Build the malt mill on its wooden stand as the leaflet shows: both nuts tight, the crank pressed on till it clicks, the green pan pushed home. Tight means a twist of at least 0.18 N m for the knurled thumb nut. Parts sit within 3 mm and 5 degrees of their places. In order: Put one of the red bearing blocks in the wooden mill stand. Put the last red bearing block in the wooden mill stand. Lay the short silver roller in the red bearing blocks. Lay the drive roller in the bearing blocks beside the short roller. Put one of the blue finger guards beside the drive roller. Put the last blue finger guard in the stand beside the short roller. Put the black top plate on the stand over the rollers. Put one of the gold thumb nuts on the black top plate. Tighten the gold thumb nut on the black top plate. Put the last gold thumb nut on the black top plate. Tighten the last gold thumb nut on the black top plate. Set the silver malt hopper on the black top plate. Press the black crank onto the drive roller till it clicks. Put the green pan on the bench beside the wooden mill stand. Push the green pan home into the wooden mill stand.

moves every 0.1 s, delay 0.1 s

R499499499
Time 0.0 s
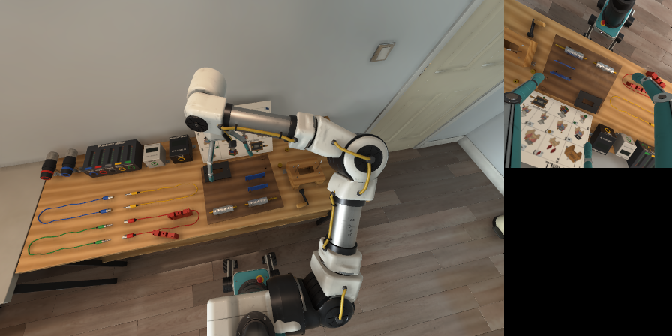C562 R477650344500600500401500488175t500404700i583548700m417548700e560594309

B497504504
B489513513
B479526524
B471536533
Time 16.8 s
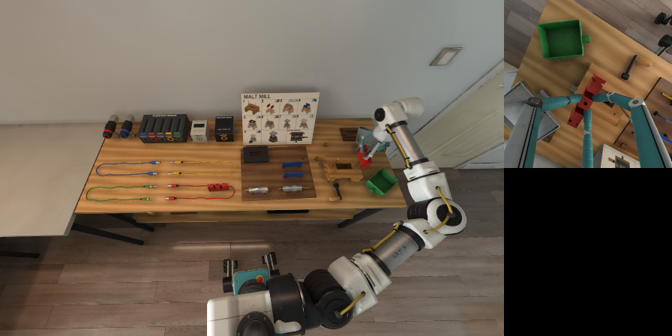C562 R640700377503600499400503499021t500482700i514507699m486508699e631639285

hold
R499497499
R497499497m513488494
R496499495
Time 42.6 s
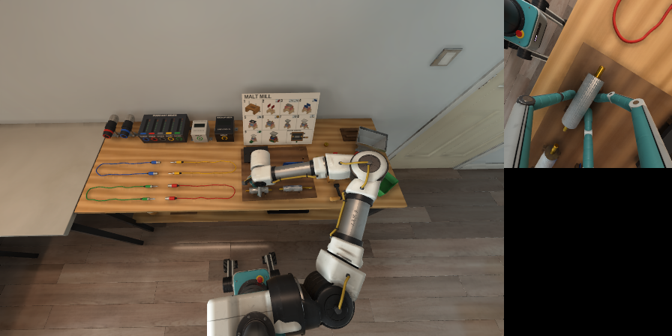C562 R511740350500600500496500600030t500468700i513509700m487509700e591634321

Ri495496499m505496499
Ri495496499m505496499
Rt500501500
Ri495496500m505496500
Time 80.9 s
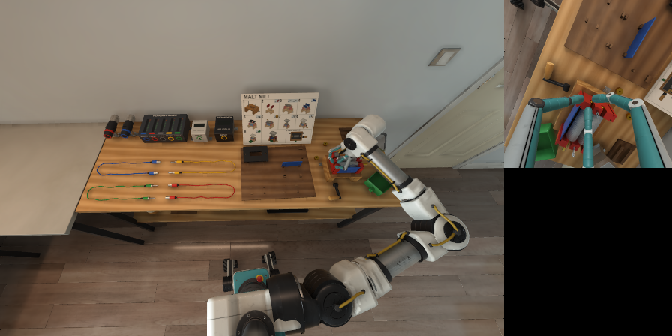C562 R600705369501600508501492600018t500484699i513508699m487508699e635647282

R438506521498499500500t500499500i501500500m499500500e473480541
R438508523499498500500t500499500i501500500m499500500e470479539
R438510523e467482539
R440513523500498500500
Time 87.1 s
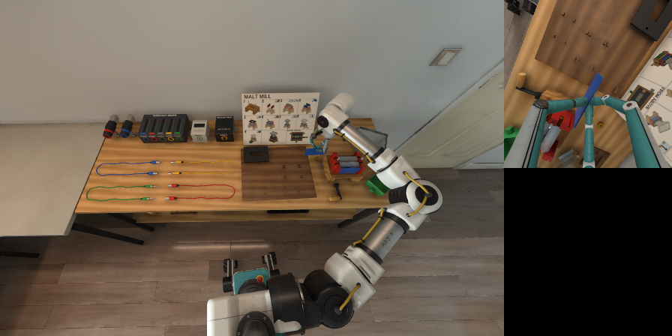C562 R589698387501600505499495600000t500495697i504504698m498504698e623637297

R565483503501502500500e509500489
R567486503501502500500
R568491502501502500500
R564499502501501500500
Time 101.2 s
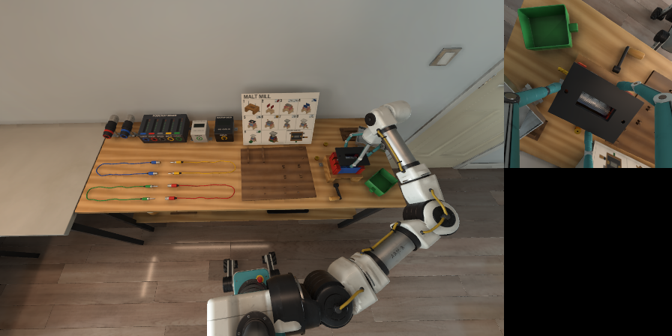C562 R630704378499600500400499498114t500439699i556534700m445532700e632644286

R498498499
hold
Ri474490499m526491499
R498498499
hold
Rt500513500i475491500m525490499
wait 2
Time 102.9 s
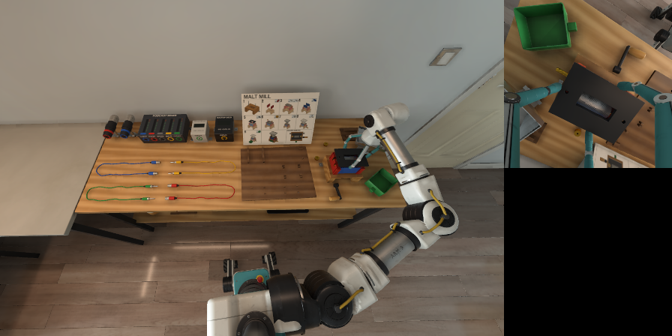C562 R630707378499600499400499499114t500440699i557535700m446534700e632645286

hold
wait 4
R499498498t500511500i474491499m525491499
hold
hold
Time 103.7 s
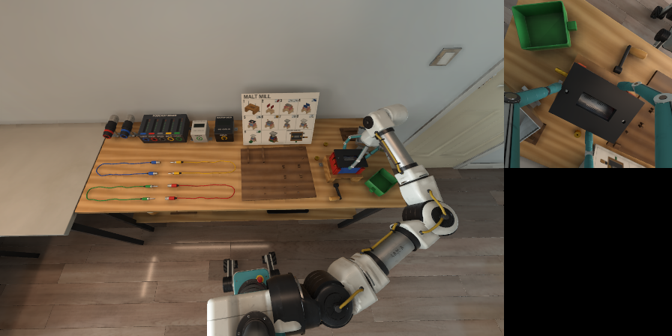C562 R630708378499600499400499499114t500440699i557535700m446534700e632646285

R500501498
R500504499
R501505500
R501504501
R500503500
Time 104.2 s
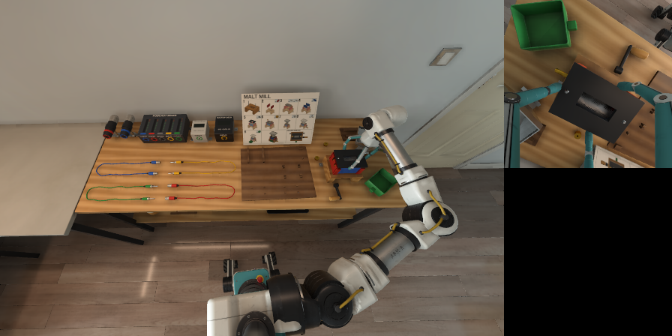C562 R631710378499600499400499499114t500440699i557535700m446534700e632646286

Ri474491499m526489498
R498501497
R496500495
R495500495i472491499m525490499
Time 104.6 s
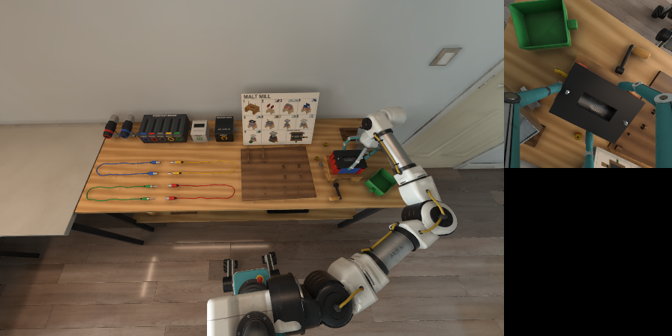C562 R631711378499600499400499499114t500441699i557535699m446534699e633647285

hold
R498498498
R500498500
hold
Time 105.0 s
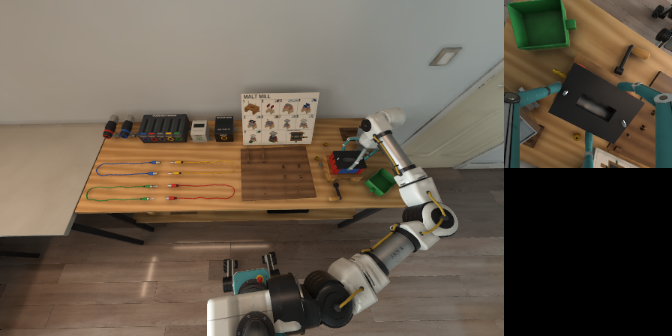C562 R630711377499600499400499499114t500440699i556535699m445534699e632647285

Rt500510500i474491500m526491499
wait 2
R499501498
R499503498
R499503498500499499500
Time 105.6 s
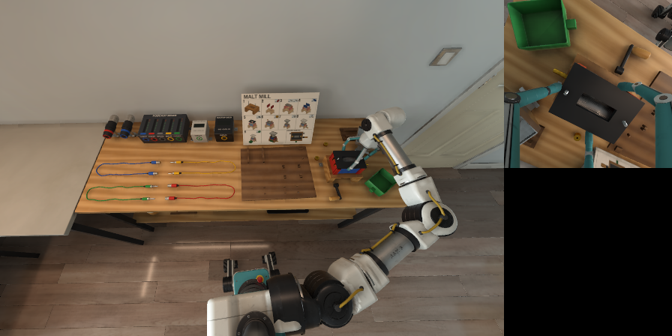C562 R631712378499600499400499499114t500440699i556535700m445534699e633647285

hold
hold
R499499498500500500500
hold
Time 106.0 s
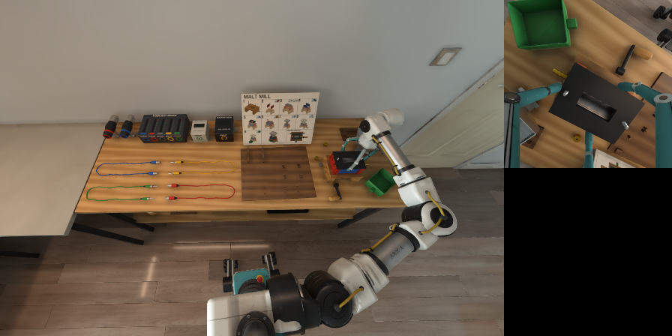C562 R631713378500600499400500499116t500440699i557536700m444535699e633647285

hold
Rt500505500i486495500m513496500
Rt500501500i500500501m500500501
Rt500499500i501501500m499500500
R499499499t500498500i501501500m499500500
R499499499t500497500i501501500m499501500
Rt500497500i502501500m498501500
Rt500489500i508503500m493503500
Rt500488500i508503500m493503500
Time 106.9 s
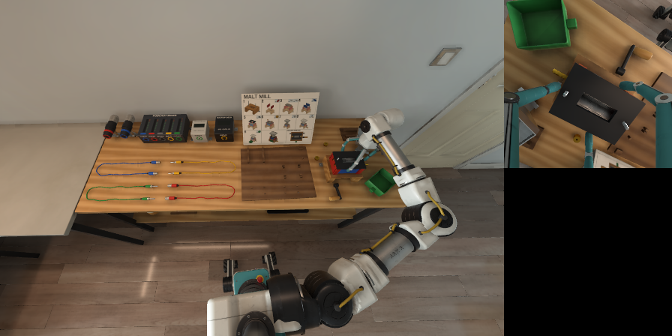C562 R631713378500600499400500499125t500434699i561538700m441536700e633647285

Rt500491500i505501500m495501500
Ri500499500
R499493499i498498500
R499483499
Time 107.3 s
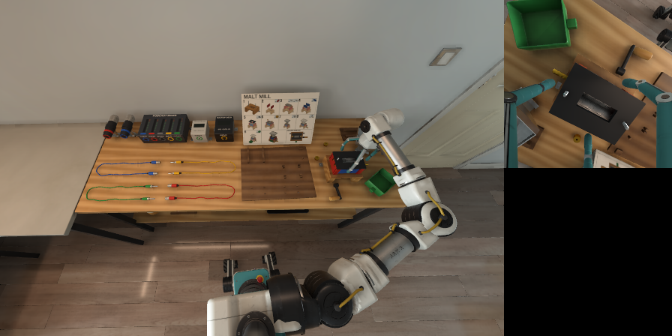C562 R631713378500600499400500499137t500426699i565539700m436537700e633647285

R499473499
R498465499i500499500
R498463499e495488506
R499463498e495487506
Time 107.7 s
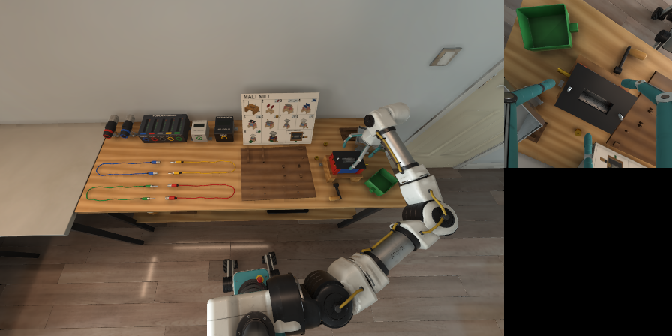C562 R631701378500600500400500499136t500426699i565537700m436537700e632645286

R499471498
R499482498
hold
R499497499
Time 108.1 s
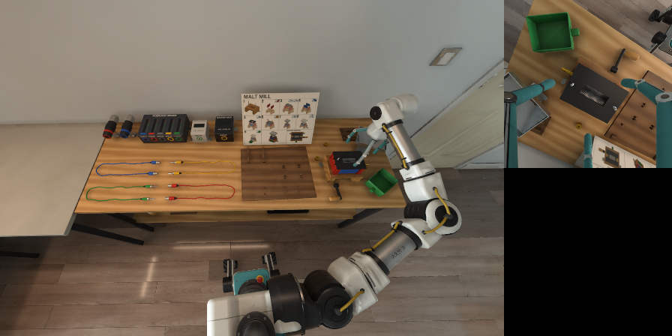C562 R631696377500600499400500499136t500426699i565537700m436537700e631642286

hold
hold
B500498500
B500491500
B500481500
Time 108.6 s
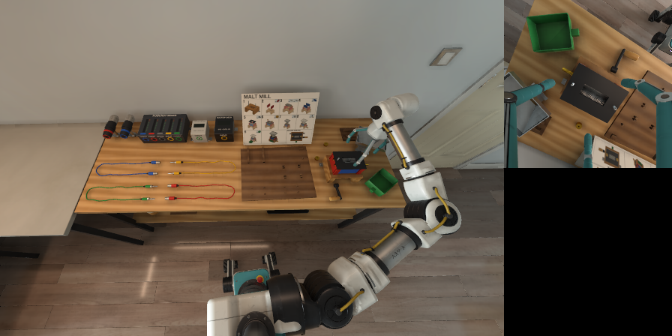C562 R631695377500600499400500499136t500426699i565537700m436537700e633642287

B501471500
B501462500
B501454500
B501448500
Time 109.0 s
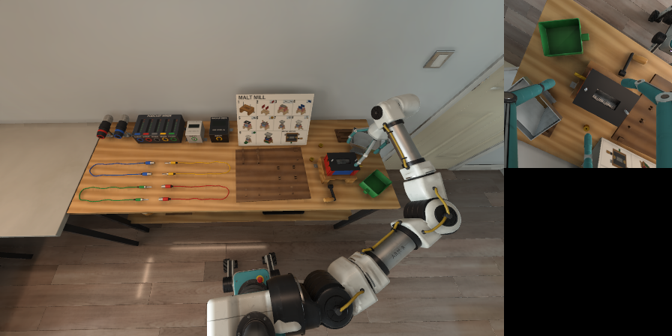C562 R634695378500600499400500499136t500426699i565537700m436537700e637642287

B501444499
B501442499
B501442500
B501442500
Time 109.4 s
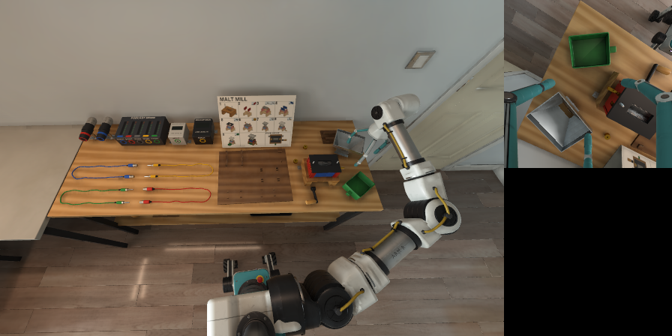C562 R632696378500600499400500499136t500426699i565537700m436537700e635642287

B501444500
B501448500
B501454499
B500461499
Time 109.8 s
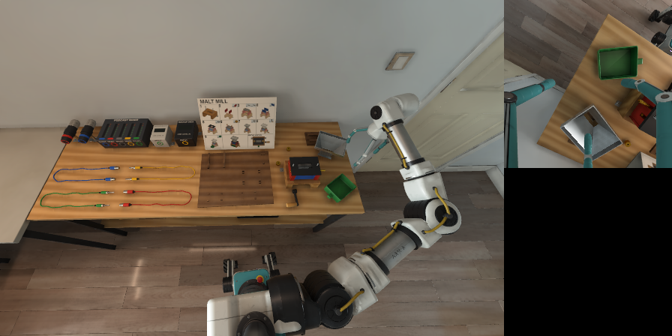C562 R630696377500600499400500499136t500426699i565537700m436537700e632642287

B500469500
B500478500
B500488500
hold
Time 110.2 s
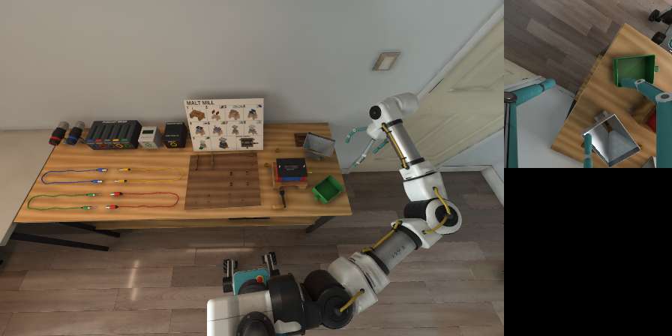C562 R629696377500600499400500499136t500426699i565537700m436537700e628641286

hold
hold
hold
hold
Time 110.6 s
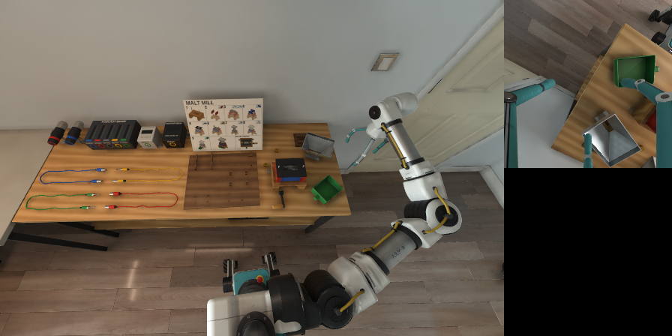C562 R630695377500600499400500498136t500426699i565537700m436537700e631641287

R490493500500498500500t500502500i498499500m502499500 B500500500
R475486502500496500500t500508500i494496500m507496500
R456481505500494500500t500512500i490494500m510494500
R445483506500493500500t500512500i490494500m510494500
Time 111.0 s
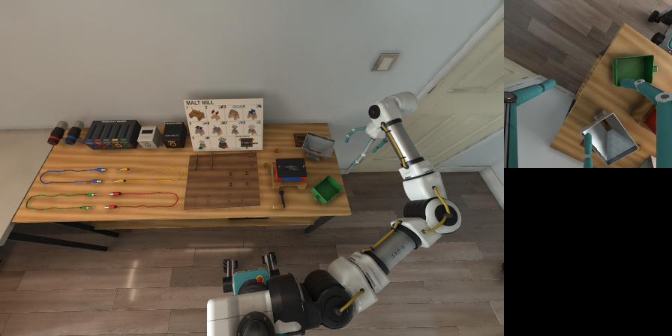C562 R625693378500600499400500496127t500431699i561535700m440535700e629640288

R439486507500492500500t500512500i490494500m510494500e485491518
R436489507500491500500t500512500i490494500m510494500e484491518
R435491507501491500500t500512500i490494500m510494500e483491520
R435493506500492500500t500512500i490494500m510494500e481492520
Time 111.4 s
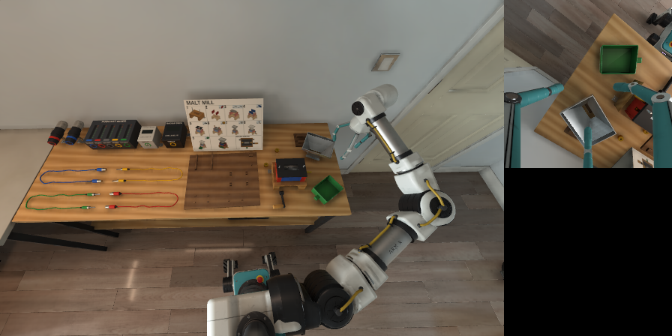C562 R605689381500600499401500486096t500447699i548527700m453527699e624637294

R435494506500492501500t500512500i489494500m510494500e479493523
R434496506500491501500t500512500i489494500m510494500e477492523
R434498506500491501500t500512500i489494500m510494500
R435500506501491500500t500512500i489494500m510494500
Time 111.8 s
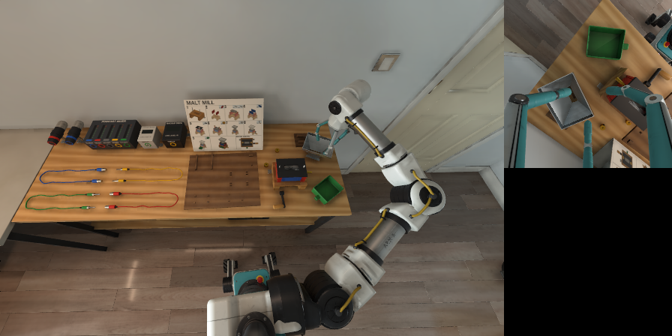C562 R583687384500600499403500476066t500462700i535520700m465520699e617634302

R435503506501491500500t500505500i489494500m511494500
R435506506500491501500t500505500i495498500m505498500
R436510506500491501500t500503500i496498500m504498500e470500524
R436513505500492501500t500506499i495497499m504498499e468499523
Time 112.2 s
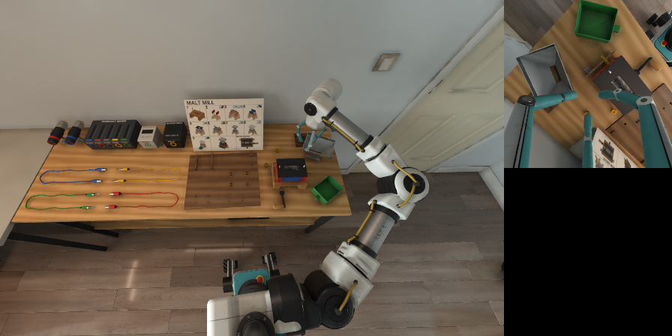C562 R562689386500600500406500466044t500471700i524514700m475514700e607633310

R438518504500492500500t500501500i499499500m502499500
R440522503501491500500
R444530502501491500500
R448536502500491501500
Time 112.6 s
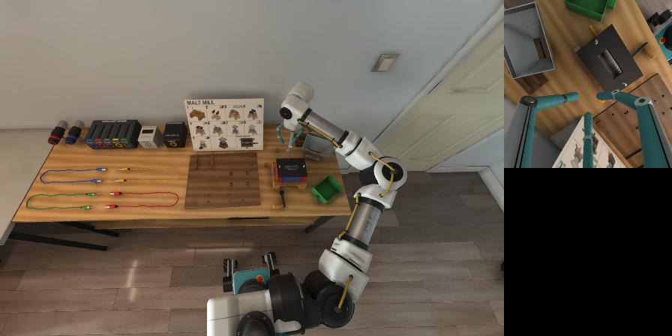C562 R541696389501600500410500456040t500474699i523513700m477513699e597635319

R456544500500492501500e477518516
R465550498500492501500e483522513
R477557495501491500500e491524509
R487559494501491500500
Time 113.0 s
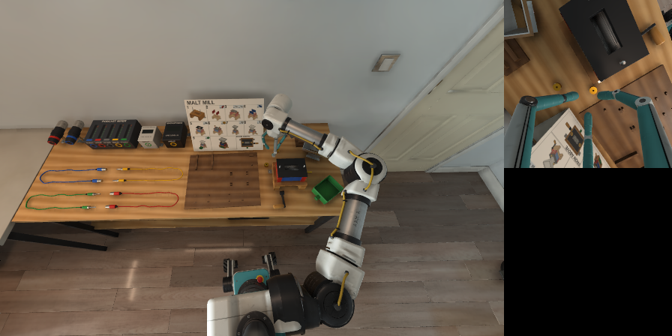C562 R527712389500600499415500448040t500474699i523513700m477513699e590641323

R495553494501493500500
R499544495500495501500
R501528497
hold
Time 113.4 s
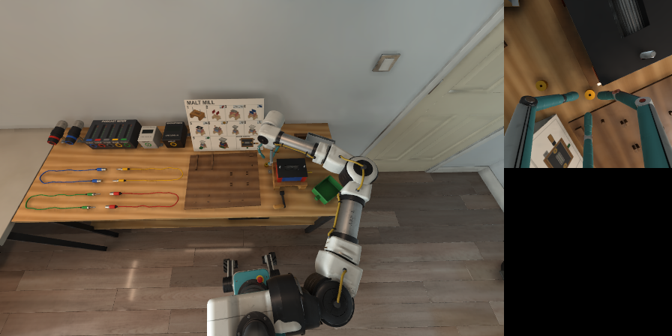C562 R525729388500600500419500441040t500474699i523513700m477513699e591649323

hold
hold
hold
hold
hold
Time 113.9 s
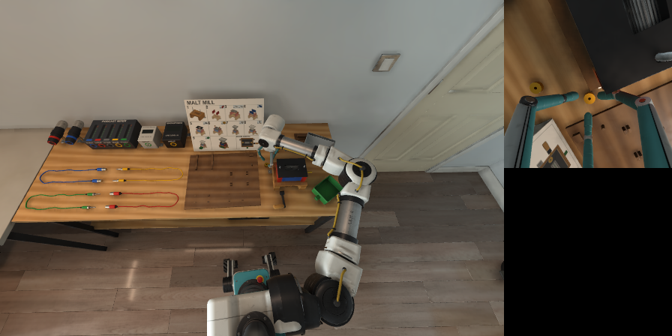C562 R525732387500600500420499440040t500474699i523513700m477513699e591650323

R500499499
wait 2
R496510498501500499500
R492521498
R492529498e491512505
R495527499
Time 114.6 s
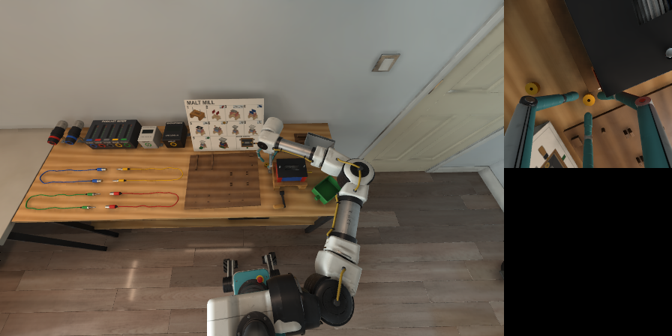C562 R524738387500600500420500440040t500474699i523513700m477513699e590652324

R498518499
hold
hold
Rt500503500i497498500m502498500
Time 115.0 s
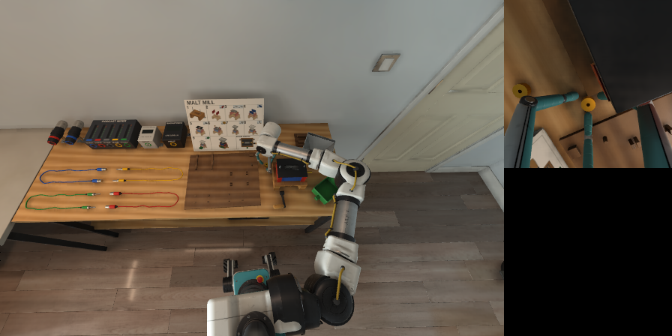C562 R523743387500600500420500440040t500474699i523513700m477513699e589654325

Rt500505500i496497500m504497500
Rt500505500i495497500
Rt500505500i495498500m504498500
Rt500505500i495498500m504498500
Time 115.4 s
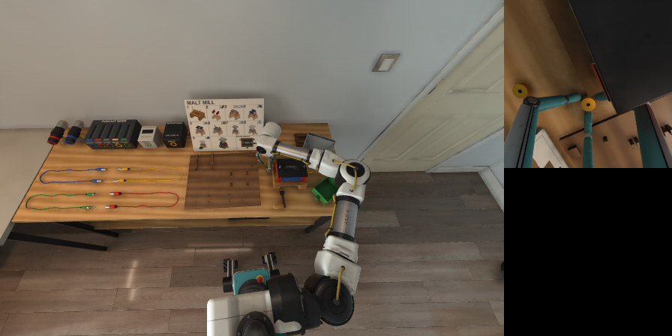C562 R523743387500600500420500440029t500479699i518510700m481511699e589654325

Rt500505500i496498500m504498500
Rt500505500i496497500m504498500
Rt500505500i500499500m501500500
Rt500504499i494497498m505497498
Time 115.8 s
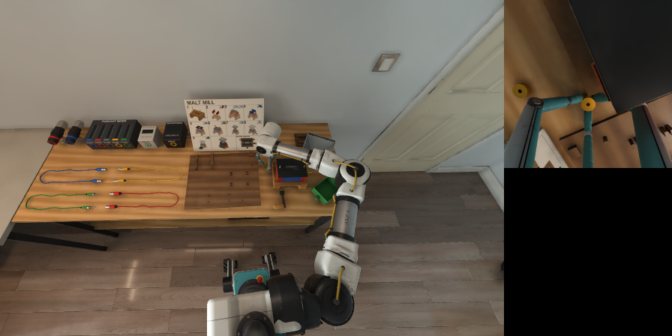C562 R523743387500600500420500440022t500484700i515509700m484510700e589654325

Rt500509496i487492495m513492495
Rt500513494i479488491m520488492
Rt500514494
R499497498
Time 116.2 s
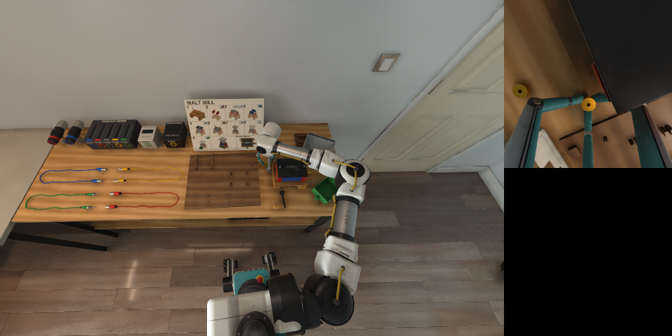C562 R523743387500600500420500441020t500485698i514509699m485509699e589654325

R499489498t500513496
R499481499
R499482499
R499489499
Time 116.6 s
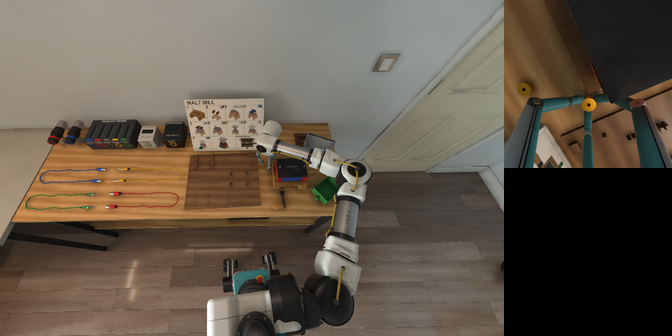C562 R523738387500600501420501441019t500485698i514509699m485508699e590652324

hold
hold
hold
R493490503500493500500
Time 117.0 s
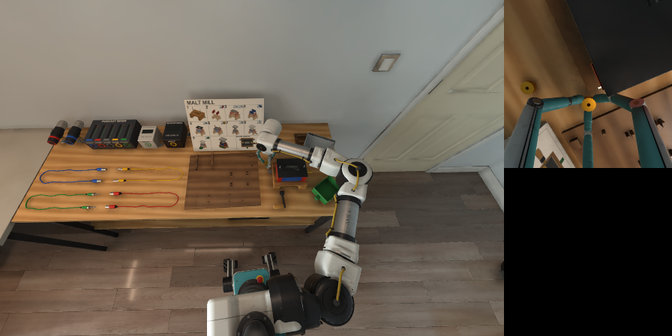C562 R523738387500600500420500440019t500485698i514509699m485508699e590652324

R486481507500484500500
R480468510500472500500
R479459508500464499500
R487451500499458499500t500512496m520490492e488479502
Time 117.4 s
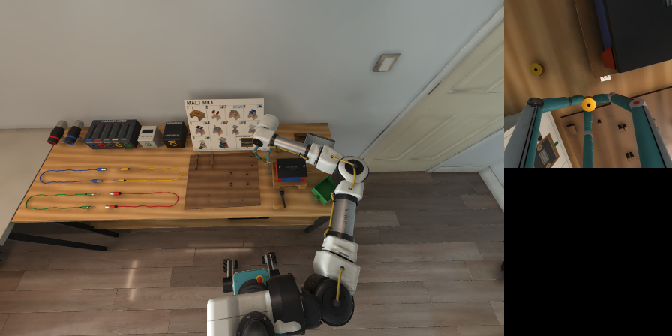C562 R518729390500600500439500421019t500485698i514509699m485508699e584649326

R497448490499457500500e501477497
R508451482499457500500e514479492
R516455477500459500500e524484488
R521460473500459500500e527487487
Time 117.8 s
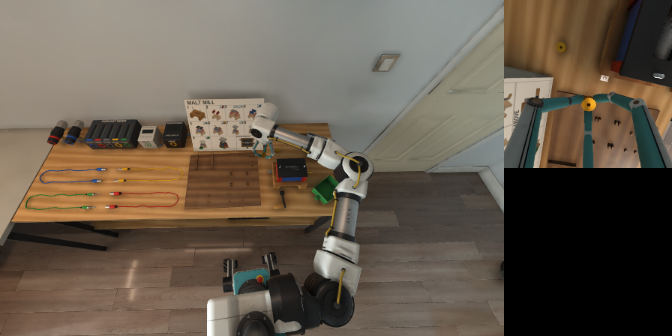C562 R519713386501600500485500401019t500485698i514509699m485509699e588641324

R524463471499458500500e530487484
R527466468499458500500
R529469467499458500500
R530475466499459500500
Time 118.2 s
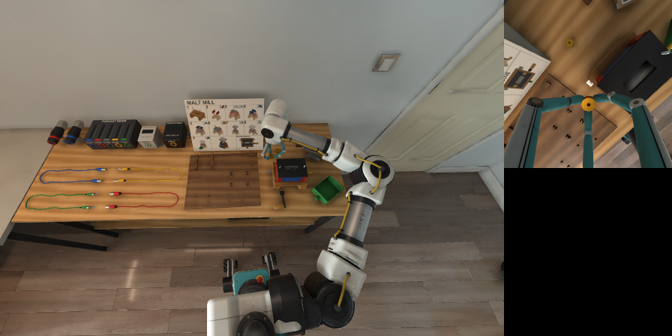C562 R528701376500600500534500406019t500485698i514509699m485509699e599637318

R530483467499462500500
R522500475499471500500
R512514485499482500500
R503516494500491499500e506507497
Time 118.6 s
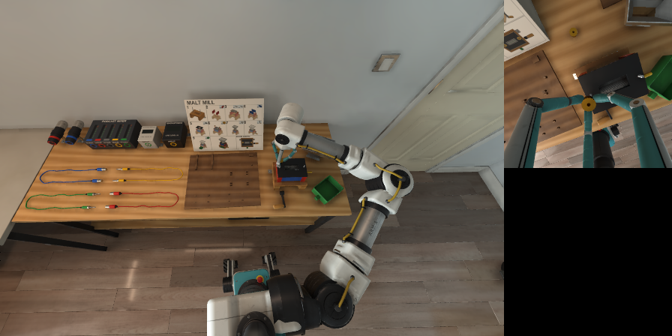C562 R536699367500600500566500425019t500485698i514509699m485509699e608639312

R500510498
R499502499500499500500
hold
R499499499
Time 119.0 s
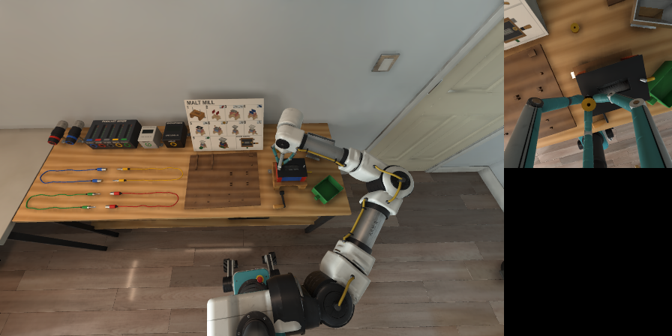C562 R537703367500600499568499427019t500485698i514509699m485509699e609640312

hold
R498500499
R498503499
R498504500
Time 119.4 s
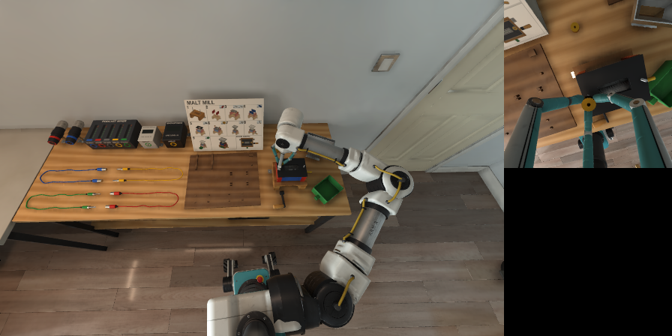C562 R536703367500600499568499427019t500485698i514509699m485509699e608640312

hold
hold
Ri479489491m519490492
hold
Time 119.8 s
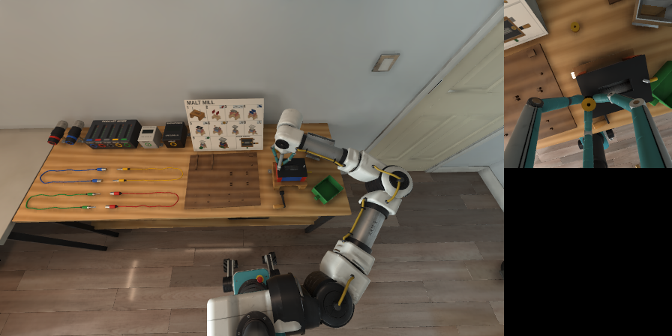C562 R536704368500600499568499427019t500485698i514509699m485509699e608641312

hold
R499500498501500500500
R499501498
R499502498
